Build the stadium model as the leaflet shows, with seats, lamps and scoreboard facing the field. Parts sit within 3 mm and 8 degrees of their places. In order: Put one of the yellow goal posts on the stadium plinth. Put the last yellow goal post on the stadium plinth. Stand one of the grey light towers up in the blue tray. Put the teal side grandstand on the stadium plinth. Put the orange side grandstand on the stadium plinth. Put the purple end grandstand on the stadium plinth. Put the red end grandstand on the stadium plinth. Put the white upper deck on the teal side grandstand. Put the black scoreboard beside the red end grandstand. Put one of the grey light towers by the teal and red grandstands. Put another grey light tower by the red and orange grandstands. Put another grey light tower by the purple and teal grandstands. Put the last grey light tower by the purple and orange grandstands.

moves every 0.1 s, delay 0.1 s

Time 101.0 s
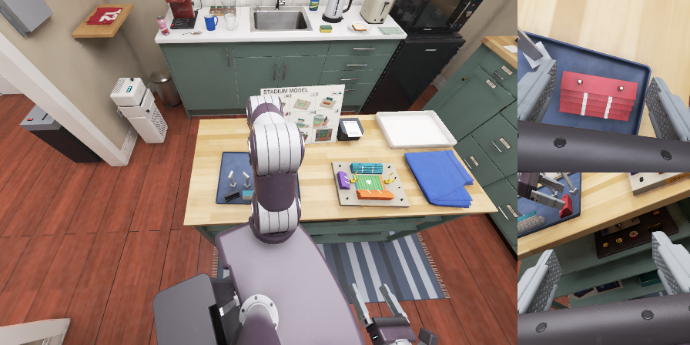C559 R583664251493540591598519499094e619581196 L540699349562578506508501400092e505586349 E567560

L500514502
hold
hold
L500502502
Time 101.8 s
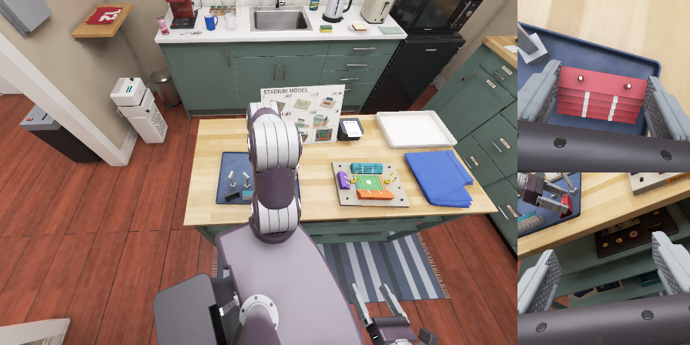C559 R583664250493540591598519499094e619581196 L540704349562579506509501400083e505592350 E567560

L500502502500500500490
L500495502500500500490
L500481502500500500490
L501467502
L501456502
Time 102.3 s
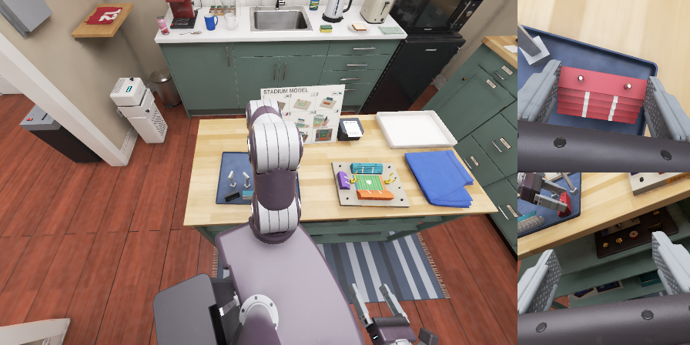C559 R583664250493540591598519499094e619581196 L540700349561579507509502400084e505588349 E567560

L504451502499501500500
L510449503e505442477
L523459504
L540477506499501499500
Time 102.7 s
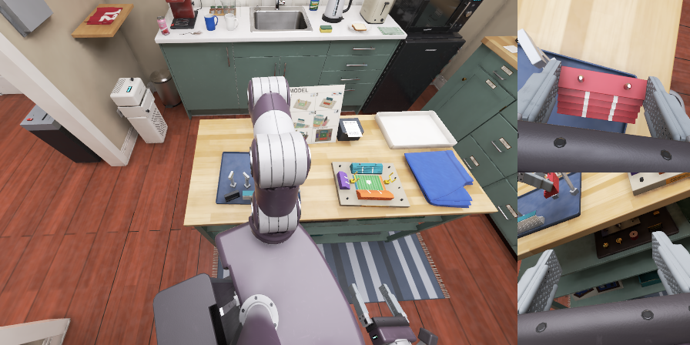C559 R583665251493540591598520499094e619583196 L542680349561579507509502400084e508568343 E567560

L552494507499502499500
L556500508
L556503508500502499500
L556504508
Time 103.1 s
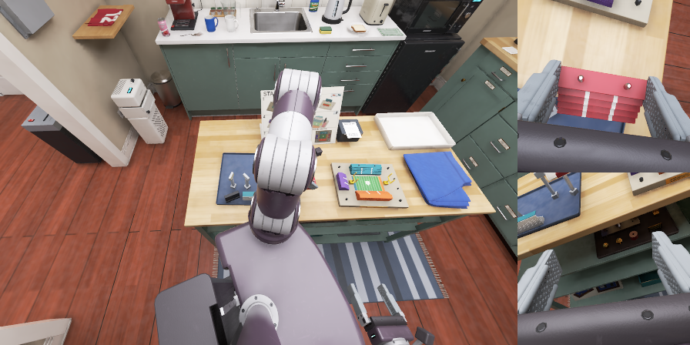C559 R583667251493540591598519499094e620584196 L561675351561579505507501400084e523564340 E567560

L556504507500501500500
L555504507500501500500
L551503507500502499500
L543503507
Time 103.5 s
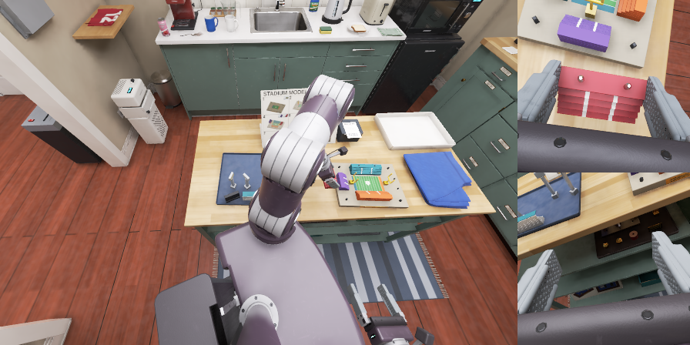C559 R582667251493540591598519499094e619584196 L584677353561579504505501400084e539568338 E567560

L530502505
hold
L504501502
hold
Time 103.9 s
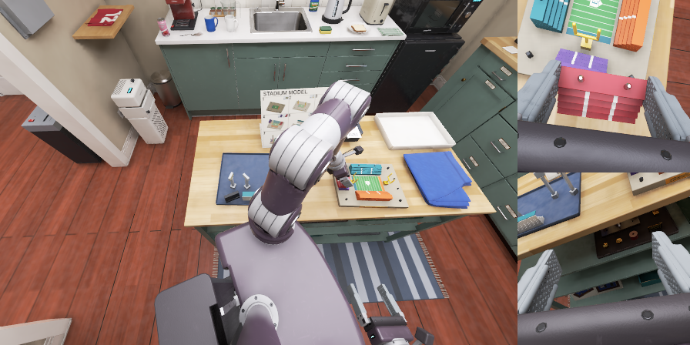C559 R582667250493540591598519499094e619584196 L596677354561579503504501400084e546570337 E567560

L502501503
B504499500
B516494500
B530489500
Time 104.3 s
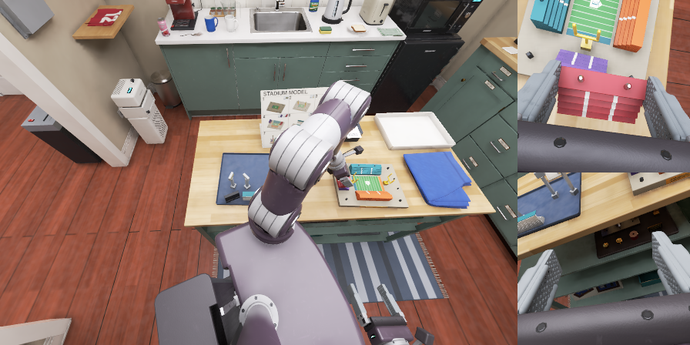C559 R583666251493540591598519499094e620584196 L597677354562579503504501400084e547570337 E567560

B538486500
B537487500
B528490500
hold
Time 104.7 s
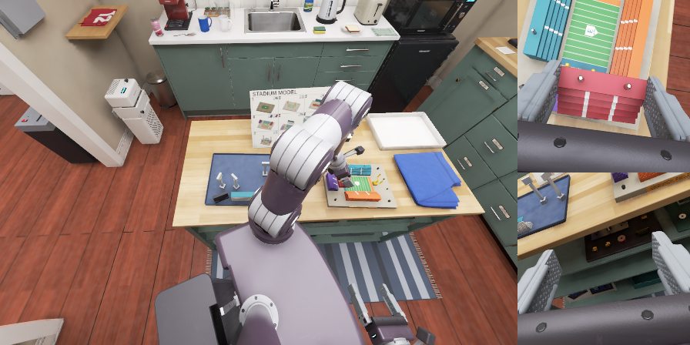C559 R582667251493540591598520499094e618584196 L597678354561579503504501400084e545570337 E567560

hold
hold
hold
hold
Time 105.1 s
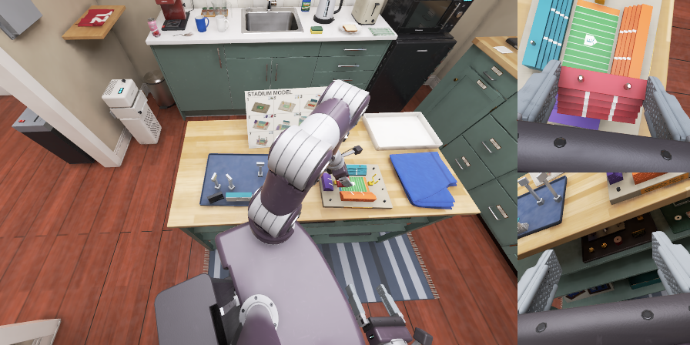C559 R582666250493540591598519499094e620584195 L596676354562578503504501400084e546570337 E567560

hold
hold
hold
hold
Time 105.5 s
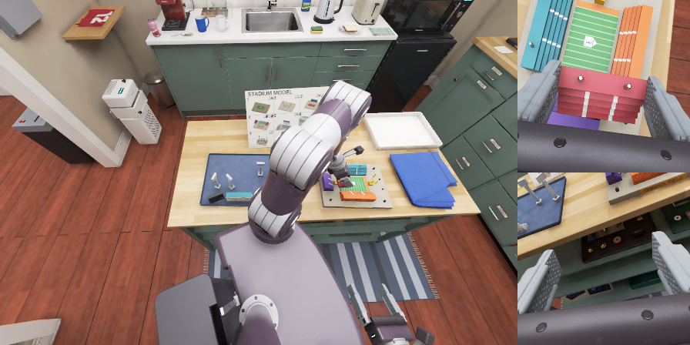C559 R582667250493540591598520499094e618584196 L597677354561579503504501400084e545570337 E567560

hold
L504502503
L516503504
L528502505500501500500
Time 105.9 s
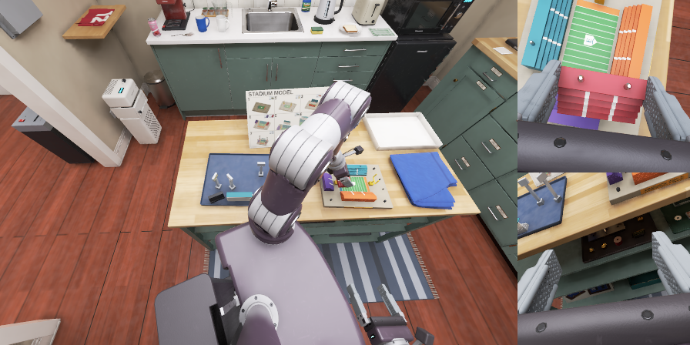C559 R582666251493540591598519499094e620584196 L597677354562579503504501400084e547570337 E567560

L540502506
L549502507500502500500
L555502508
L557501509500501499500
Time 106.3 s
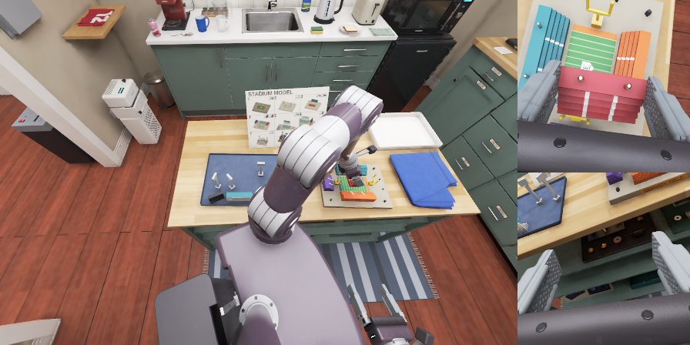C559 R582667251493540591598519499094e619584196 L612678356561579502502501400084e555574337 E567560

L557501509500501499500
R500501503 L558501509500502499500
L559503509
L557508509500501499500
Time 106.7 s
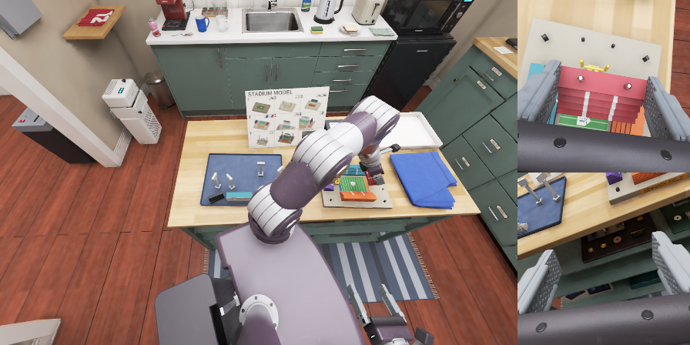C559 R582667250493540591598519499094e619584196 L635678358561579500500500400084e567580337 E567560

L546522508500501499500
L533535507
L519539505
L510534504
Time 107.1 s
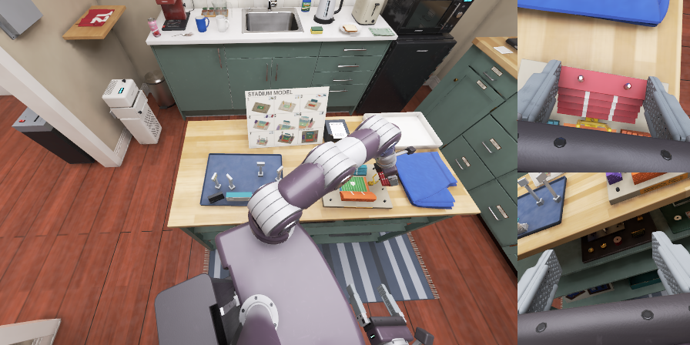C559 R582667250493540591598519499094e619584196 L652687360561579498498500400084e576596337 E567560

L505521504
hold
hold
hold
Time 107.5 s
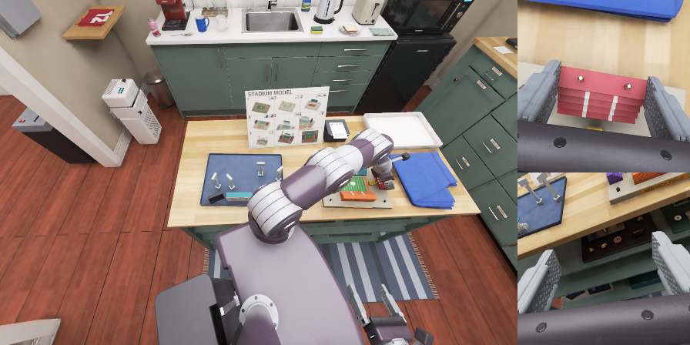C559 R582666250493540591598519499094e619584195 L654695360562578499498500400084e577605337 E567560

hold
hold
L504502503
L504502502
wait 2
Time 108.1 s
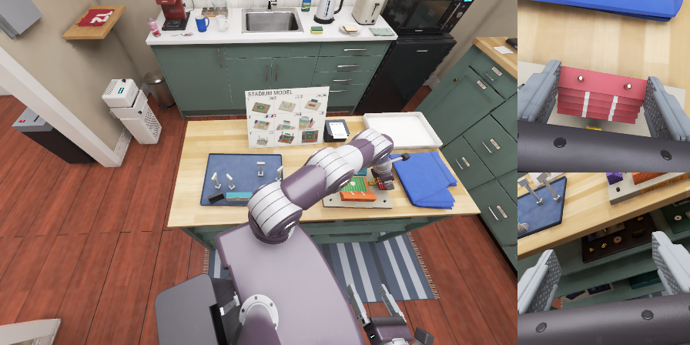C559 R582666250493540591598519499094e619584196 L654696360562578499498500400084e577605337 E567560

hold
L504502504499500500500
L504503504498501499500
L504505504497501499500
L504506504
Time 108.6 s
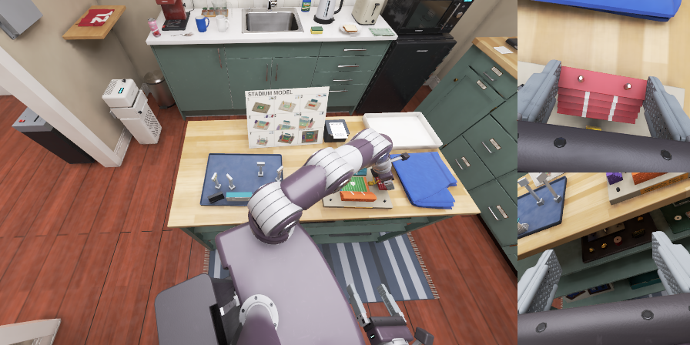C559 R582666250493540591598519499094e619584196 L654696360563578497497498400084e577606338 E567560

L504506504
L504508503
L504508503
L504507503
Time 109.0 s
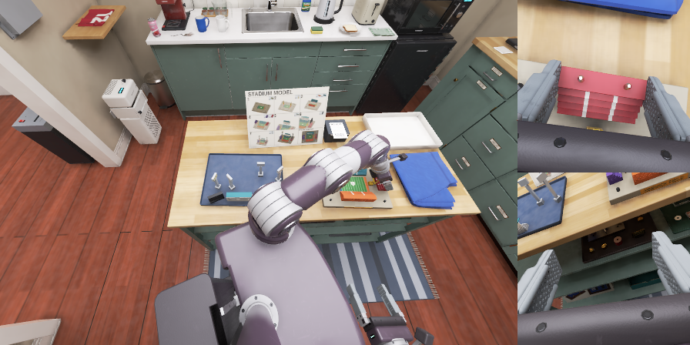C559 R582666250493540591598519499094e619584196 L654698360563578496497497400084e577608338 E567560

L504507504
L504509504
L505508504
L505507504
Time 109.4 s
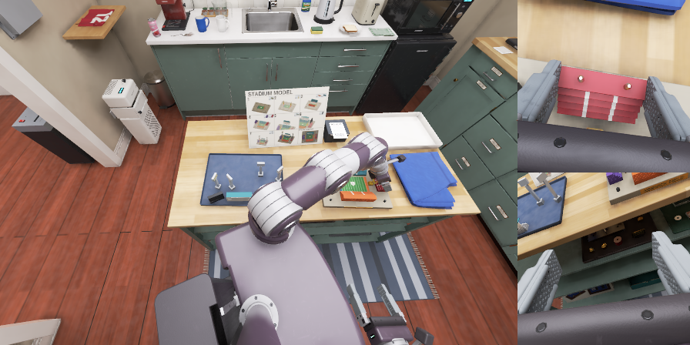C559 R582667251493540591598519499094e619584196 L654700360563578496497497400084e577611338 E567560

L505507504
hold
hold
L505504505500500500500
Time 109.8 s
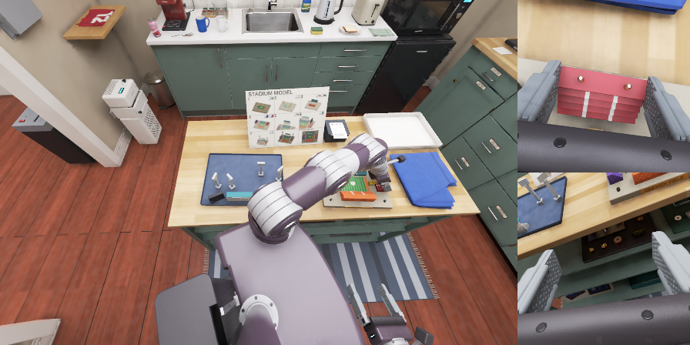C559 R582666251493540591598519499094e620584196 L655701360563578497497498400084e578612338 E567560

hold
hold
hold
L505504505499500500510
hold
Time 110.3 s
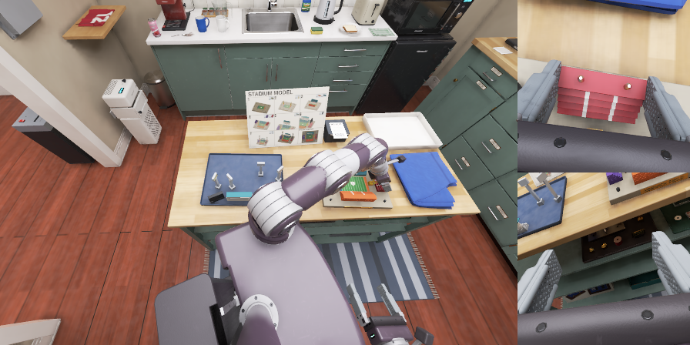C559 R582666251493540591598519499094e619584196 L654701360563578497497499400084e577611338 E567560

hold
hold
L505500502
L504492502
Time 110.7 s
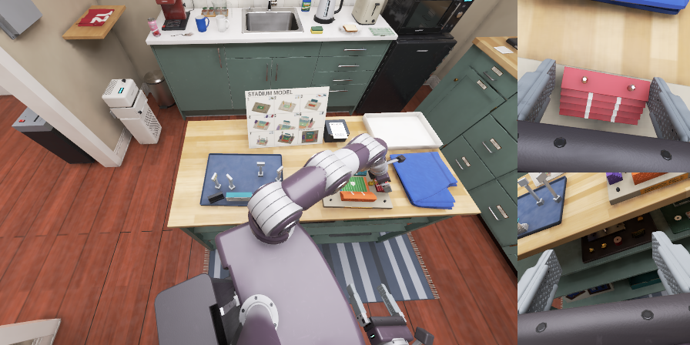C559 R582666250493540591598519499094e619584195 L654701360563578497497498400094e577612338 E567560

L503481503
L498468502500502500500
L490461500499506501500
L474468497499515502500
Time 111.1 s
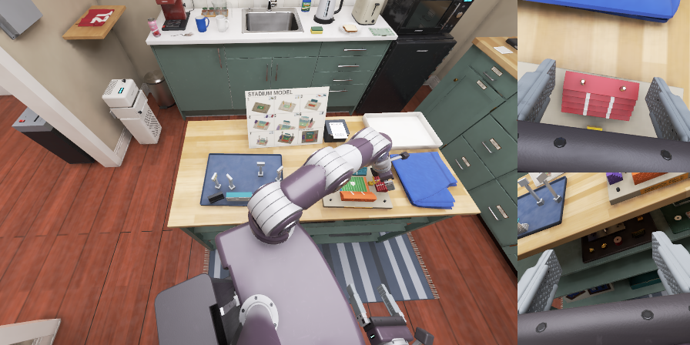C559 R582667250493540591598520499094e619584196 L653693360563578496497498400094e576603338 E567560

L457483494500523503495
L446494493500527504500
L443498493500529504500
L443499493500529504500
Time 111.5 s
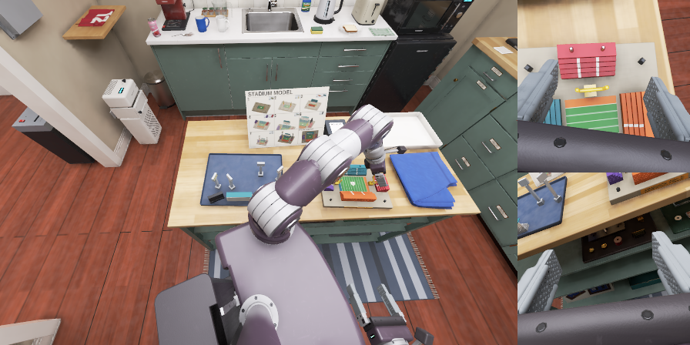C559 R582666251493540591598519499094e619584196 L637683357557580481469499405089e569589343 E567560

L443499493500529504496
L442499493500529504500
L442499494501529503500
L441499495501530503500
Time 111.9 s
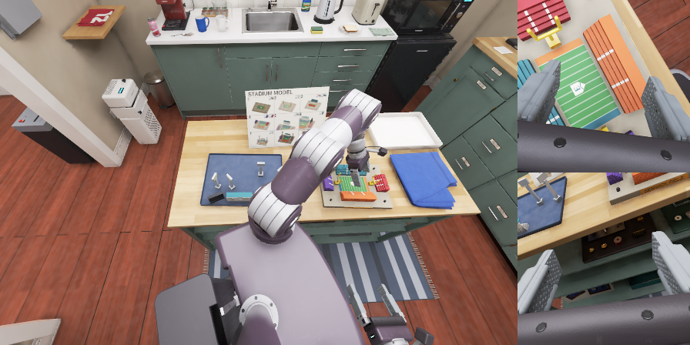C559 R582666250493540591598520499094e619584195 L613681354542583462434499425085e561582348 E567560

L441500495502530503495
L442499495502529503500
L442499495502529503500
L441499496502529502500
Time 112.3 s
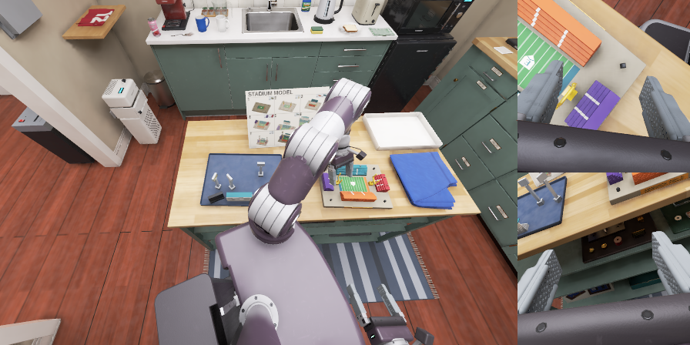C559 R582666250493540591598520499094e619584195 L588680351521585452409499458080e554577351 E567560

L441498497502529502496
L441498498502529502500
L441499498503529501497
L441499498503530501500
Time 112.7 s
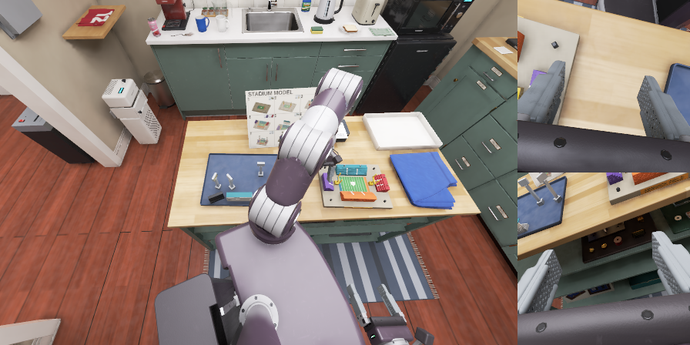C559 R582666250493540591598519499094e619584196 L563679348500587451400499498076e546571352 E567560

L442498498503530501500
L443498499502529500500
L443498499502529500496
L443498499503529500500
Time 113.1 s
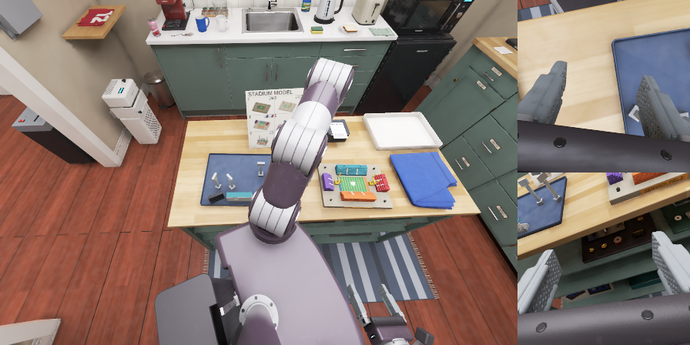C559 R582666250493540591598520499094e619584196 L538677347482590460408499538073e538565350 E567560

L443498500503529500500
L443498500502529499500
L444498500502529499495
L445497500502529499500
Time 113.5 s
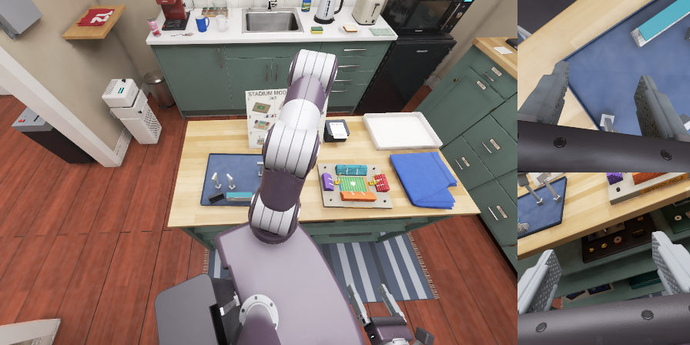C559 R582666250493540591598520499094e619584196 L514676346471592473431499572069e527559348 E567560

L446497500502529499500
L447497500501529498500
L448498500501529498496
L453508500501526499500
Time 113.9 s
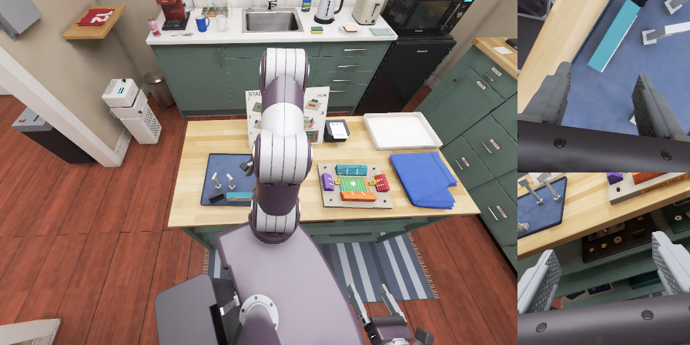C559 R582666251493540591598520499094e620584196 L490675345466594489466499594064e511555342 E567560

L460522500501522499500
L475536502500515500500
L490546503
L499545503
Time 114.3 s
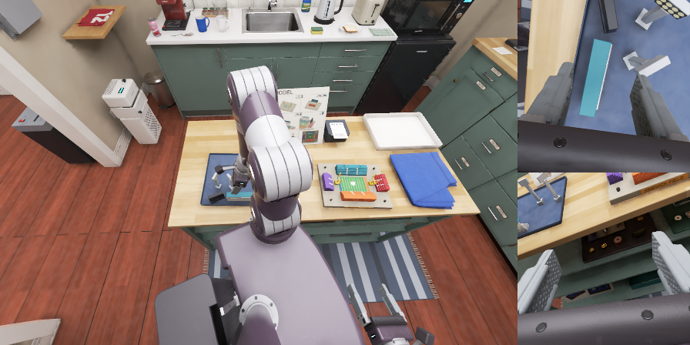C559 R583666251493540591598519499094e620584196 L474683344467594500496499600060e498563337 E567560

L500504502499500500500
R501501503
hold
hold
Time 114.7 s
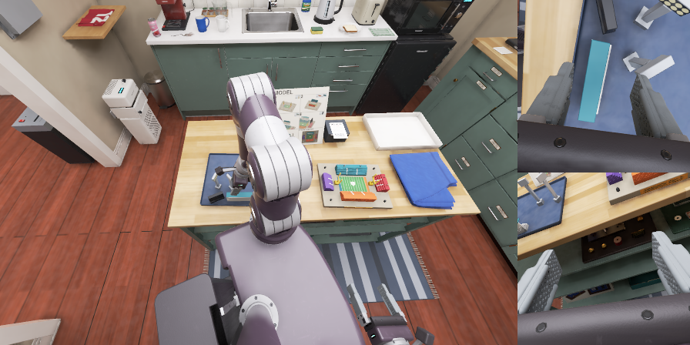C559 R582667251493540591598520499094e619584196 L473684344467594500497499600060e498564337 E567560

hold
hold
L501503502
L507502502
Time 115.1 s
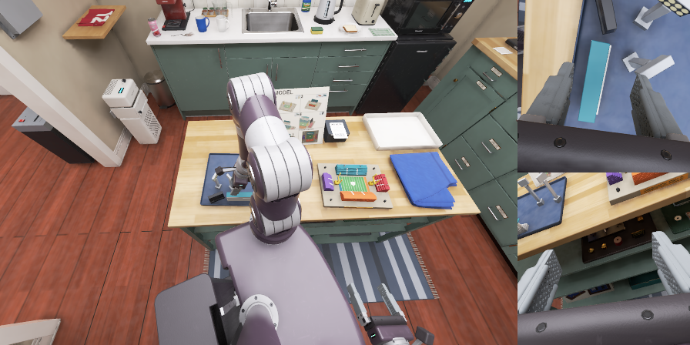C559 R582666251493540591598519499094e620584197 L473684345467594501497498600060e498564336 E567560

L514504501
L524515501499501500500
L529526501
L524531502499501499500
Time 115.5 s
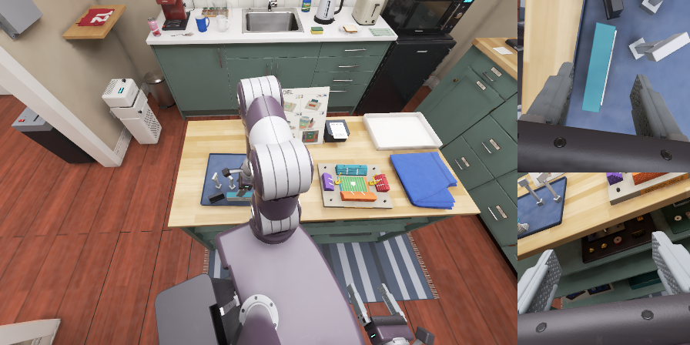C559 R583666251493540591598519499094e620584196 L481688344466594500498499600060e503566338 E567560

L514530503499501499500
L506519503
L502507502
hold
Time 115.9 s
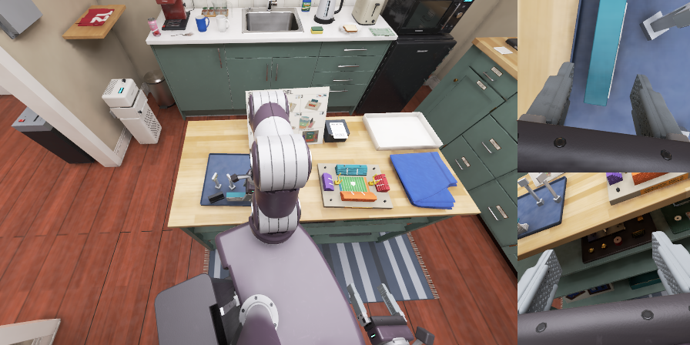C559 R582666251493540591598519499094e620584196 L486698343467594499499500600060e507577341 E567560

hold
hold
hold
L500501505
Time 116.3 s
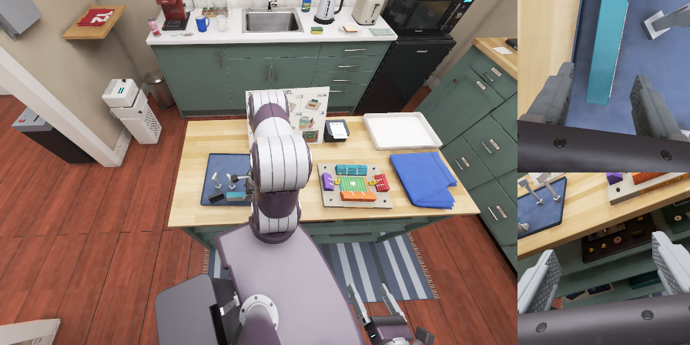C559 R583666251493540591598519499094e620584196 L486697344467594500499500600060e507577341 E567560

hold
hold
L501501503
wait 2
L501516502500500501486
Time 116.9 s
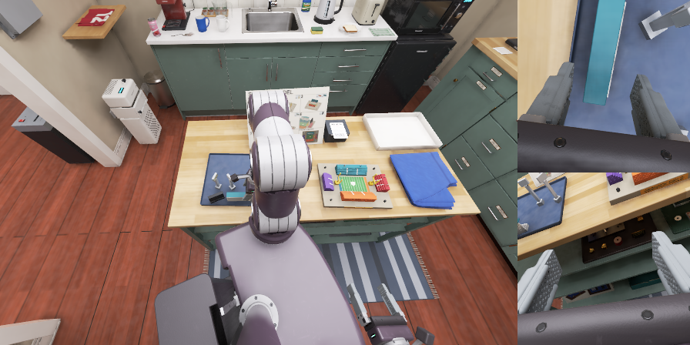C559 R583666251493540591598519499094e620584196 L486697344467594500499500600060e507577341 E567560

L501530502
L501532502e496523500
L501526503
L501515503
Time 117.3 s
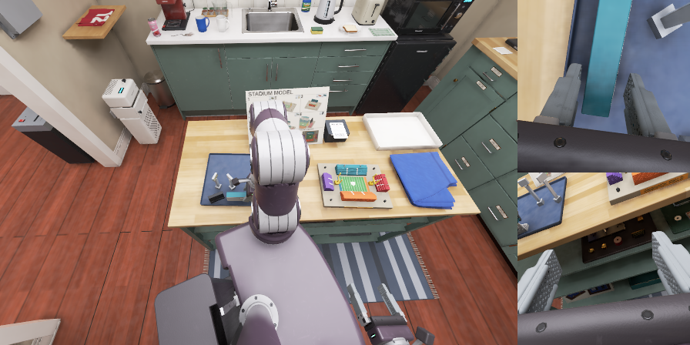C559 R583666251493540591598519499094e620584196 L486706344466594499499500600046e507586344 E567560

L501506502500501500460
L501501502500501500460
L501501502500500500490
L501502503500500500490
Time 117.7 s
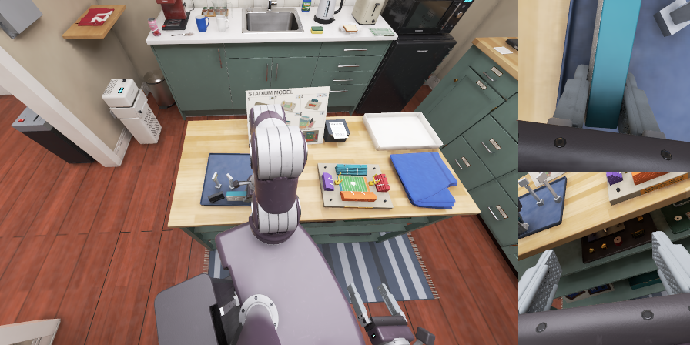C559 R583666251493540591598519499094e620584196 L486710344466594500500500600032e507589344 E567560

L501500504500500500490
L501487504
L500473503
L500460502
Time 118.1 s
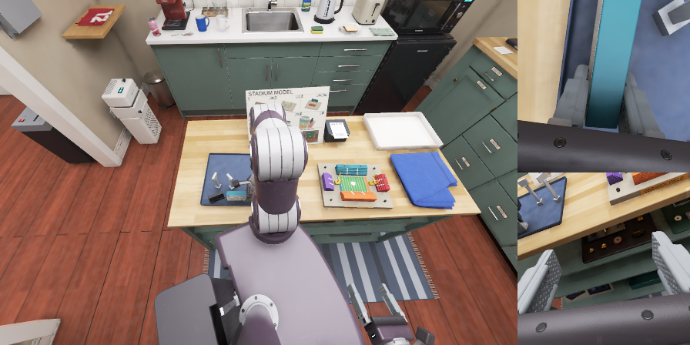C559 R583666251493540591598519499094e620584196 L486707344466594500499499600032e507586343 E567560

L501452503499499500500
L504448504499497501500
L509450505498493501500
L522466508499483501500
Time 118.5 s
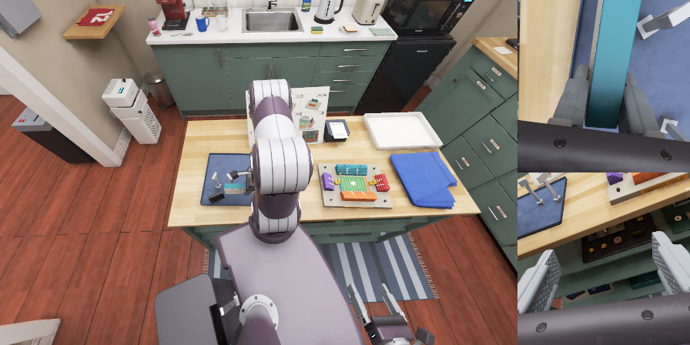C559 R583666251493540591598519499094e620584196 L487687344467594501498499600032e508567340 E567560

L534484511499475500500
L541496513499471500500
L542500514500470500500
L542502514501469500500
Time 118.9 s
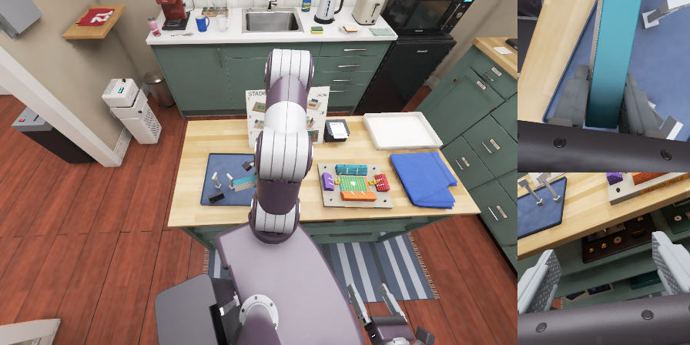C559 R583666251493540591598519499094e620584196 L499677347468594489467499594032e518557346 E567560

L542502513501469500500
L542502513500469500500
L543503514500470500500
L544504514500470500500
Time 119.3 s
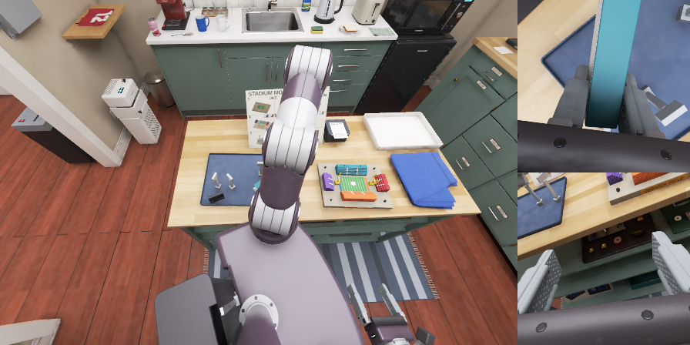C559 R582666251493540591598519499094e619584196 L516677352474594477429497571032e528559351 E567560

L544503514500469500500
L544503514500469500500
L544503514500470500500
L544503514500469500500
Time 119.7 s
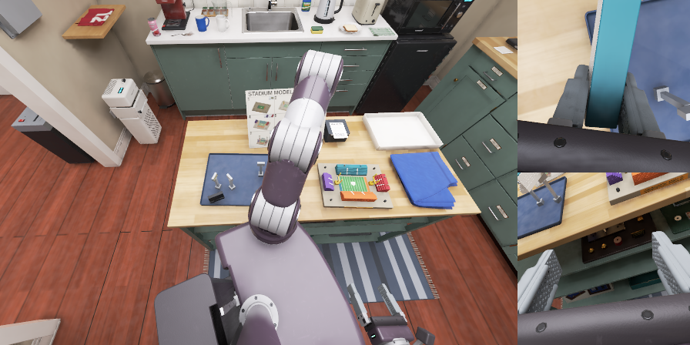C559 R582666251493540591598519499094e619584196 L534678356485594469406496534032e534563353 E567560

L545503515501469500500
L545503515501469500500
L544503515500470500500
L545502516500469499500
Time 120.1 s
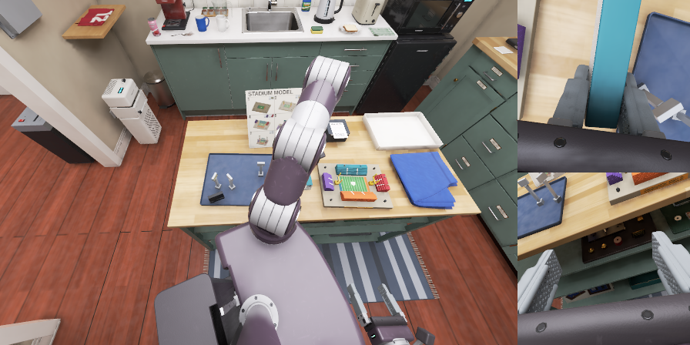C559 R582666251493540591598519499094e619584196 L552678361498594466401495490032e540567354 E567560

L545502516500469499500
L545503516500469500500
L545503517499469500500
L545503517499470500500
